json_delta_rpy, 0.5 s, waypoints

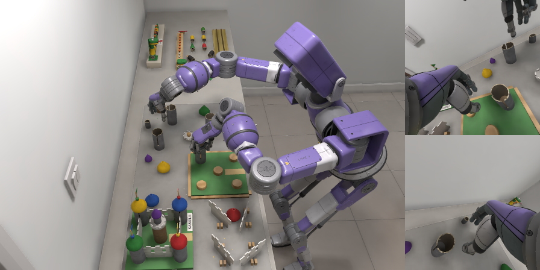R 654 -299 1000, 0 0 -100, 46 -89 0, 56, tips 15 11 124, 24 82 125, 6 83 125, -10 40 67. L 514 -64 988, 1 -1 -100, -100 -5 -1, 26, tips 15 -25 125, 24 -66 126, 6 -66 126, -10 -40 66. Base. Camera 715 859 1976, -15 -70 -69, -97 23 -2

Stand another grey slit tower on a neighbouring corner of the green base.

{"right": {"position": {"x": 16.8, "y": 43.1, "z": -36.7}, "rotation": {"roll": 0.0, "pitch": -0.1, "yaw": 0.0}, "thumb": {"thumb_x": 0.1, "thumb_y": -0.3, "thumb_z": 0.0}, "index": {"index_x": 0.0, "index_y": 0.2, "index_z": 0.0}, "middle": {"middle_x": 0.0, "middle_y": 0.1, "middle_z": 0.0}, "ring": {"ring_x": 0.0, "ring_y": 0.0, "ring_z": 0.1}}, "left": {"position": {"x": 6.1, "y": 129.4, "z": -7.7}, "rotation": {"roll": 0.5, "pitch": 0.0, "yaw": 6.7}, "grip": 0.06, "thumb": {"thumb_x": 1.1, "thumb_y": -14.1, "thumb_z": -1.9}, "index": {"index_x": -1.0, "index_y": 9.1, "index_z": -1.0}, "middle": {"middle_x": 0.0, "middle_y": 9.3, "middle_z": -2.0}, "ring": {"ring_x": 0.0, "ring_y": 0.0, "ring_z": -2.0}}, "base": {"forward": -0.3, "left": 0.2, "turn_left": 0.0}}
